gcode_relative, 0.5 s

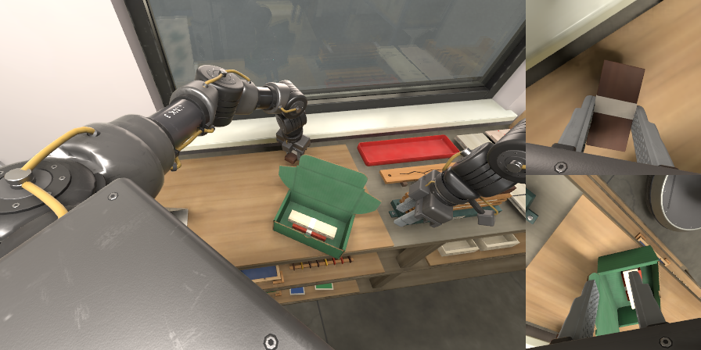R 552 -41 214, -6 25 -97, -98 -20 0, 34. L 686 344 67, 26 0 -97, 1 -100 0, 39. Base. Head 38 52. Camera 111 47 743, 49 38 -78, 61 -79 0

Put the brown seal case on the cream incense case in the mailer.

T2 G91 G1 X-96.0 Y0.3 Z54.4 A0.0 B-0.2 C-10.2 S0.0
